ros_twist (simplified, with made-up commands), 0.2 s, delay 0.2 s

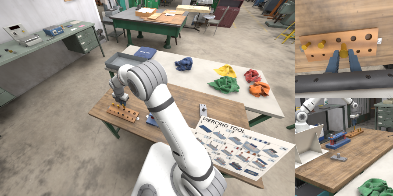R 315 546 125, 0 -1 -100, 3 -100 1, 21. Base. Camera -8 183 766, 56 26 -79, 42 -91 0

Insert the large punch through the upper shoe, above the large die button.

twist: {linear: {x: -0.037, y: -0.212, z: 0.045}, angular: {x: -0.02, y: -0.03, z: -0.15}}
gripper: {position: 0.000}
cmd_vel: {linear: {x: 0.000, y: 0.000}, angular: {z: 0.00}}
